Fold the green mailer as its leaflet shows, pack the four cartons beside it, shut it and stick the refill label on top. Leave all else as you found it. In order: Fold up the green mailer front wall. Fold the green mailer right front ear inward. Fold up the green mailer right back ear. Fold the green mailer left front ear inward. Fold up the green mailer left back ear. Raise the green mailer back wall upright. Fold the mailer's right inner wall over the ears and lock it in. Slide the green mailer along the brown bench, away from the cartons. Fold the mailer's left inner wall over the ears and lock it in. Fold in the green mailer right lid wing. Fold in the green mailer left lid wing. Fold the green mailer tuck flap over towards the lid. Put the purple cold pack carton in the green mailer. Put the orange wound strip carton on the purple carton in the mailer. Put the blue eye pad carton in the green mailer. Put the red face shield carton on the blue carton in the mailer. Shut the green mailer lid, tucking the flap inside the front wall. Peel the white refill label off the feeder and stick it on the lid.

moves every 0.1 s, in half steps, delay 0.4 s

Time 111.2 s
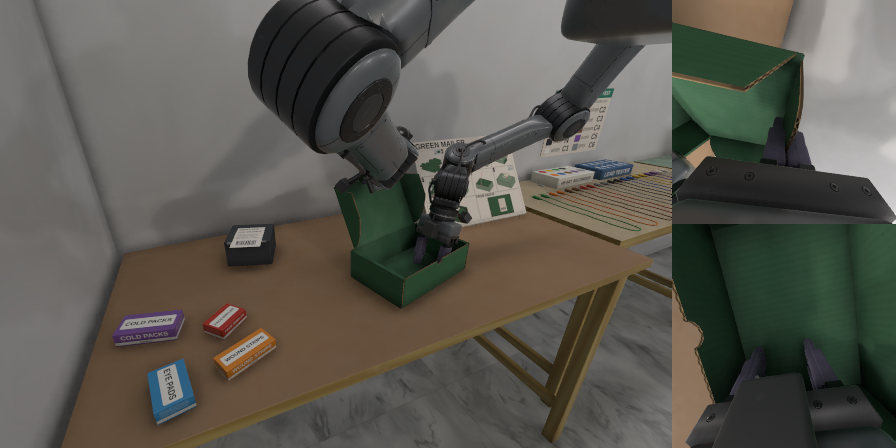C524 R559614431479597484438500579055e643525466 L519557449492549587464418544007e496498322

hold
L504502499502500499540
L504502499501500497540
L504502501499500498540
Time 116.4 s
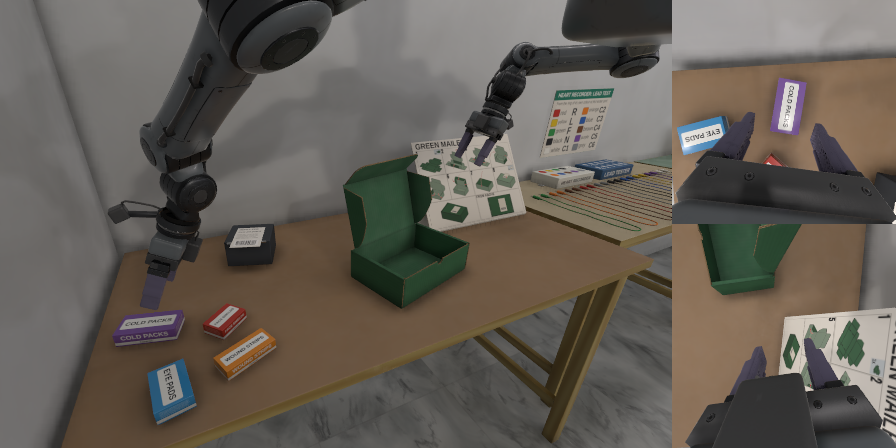C524 R596557486460591491440481578056e697488491 L416590376458591493486501599079e484485332

hold
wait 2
B502502501
B510508503
B520515506
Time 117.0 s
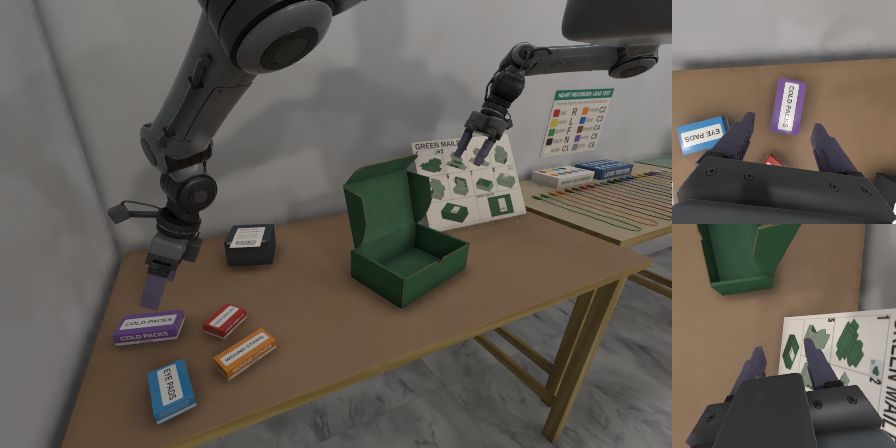C524 R596557486460591491440481578056e697489492 L416590376458591493485501599079e484485332

B524517507
B518513505
hold
hold
hold
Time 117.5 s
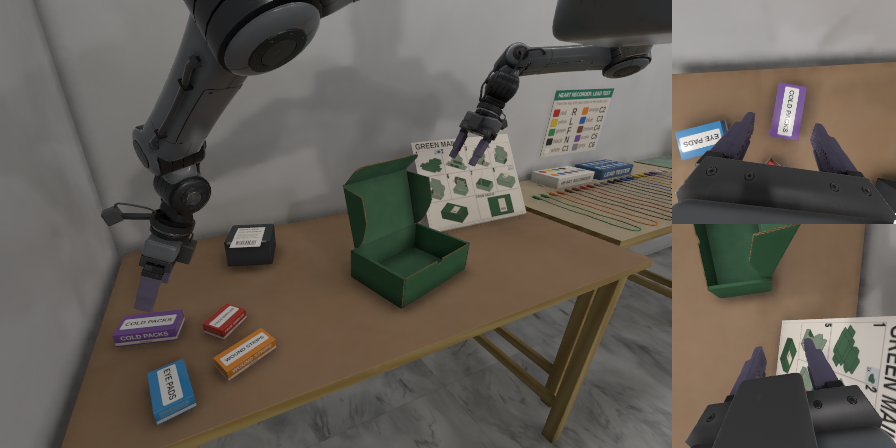C524 R590557487460591491439481577056e691489494 L411591375459591493485501599079e480485332

hold
hold
L500500500
hold
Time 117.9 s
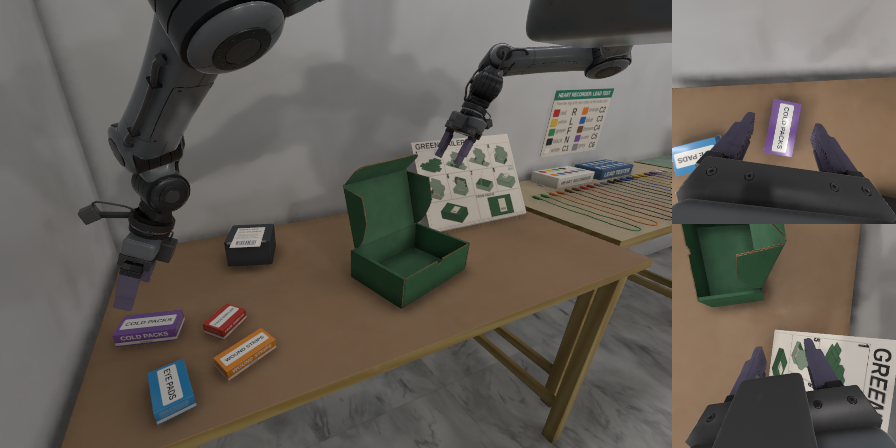C524 R583557488460591490438481576056e684489496 L405590375459591492484501599079e474485333

hold
L499526503
L500552506
L503562510502502499500
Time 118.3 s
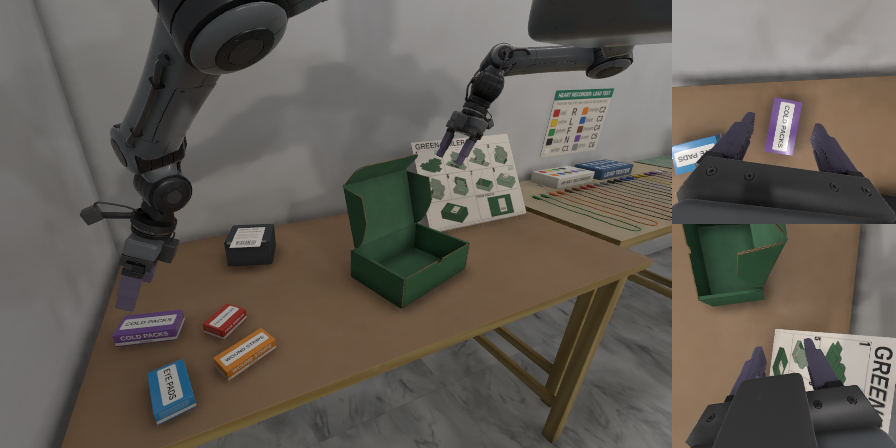C524 R583557488460591490438481576056e685489496 L405590375459591492484501599079e475485333

L500558506
L499550503
L499544504
L501540502
